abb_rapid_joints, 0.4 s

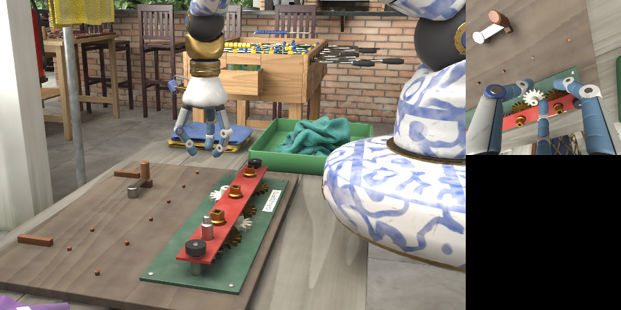R joints -15 44 -43 109 43 44 92, 485 -138 108, 1 -1 -100, -81 -59 0, 38, tips 0 -26 146, 23 14 146, -24 14 146. Torso joints 569. Base. Camera 170 784 397, 26 -92 -30, -96 -27 0
MoveAbsJ [-14.9,44.3,-42.6,108.6,42.8,43.6,91.7], vmax, fine, tool0;
g_MoveTo 38.0;
Set_thumb [0.0,-26.4,146.2];
Set_index [23.5,13.6,146.4];
Set_middle [-23.6,14.2,146.1];
Set_torso [569.1];
Set_base [0.0,0.0,0.0];

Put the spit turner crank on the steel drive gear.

MoveAbsJ [-8.7,42.8,-31.3,103.6,31.4,42.2,55.5], vmax, fine, tool0;
Set_thumb [0.0,-26.6,146.2];
Set_index [23.6,13.0,146.4];
Set_middle [-23.4,14.0,146.1];
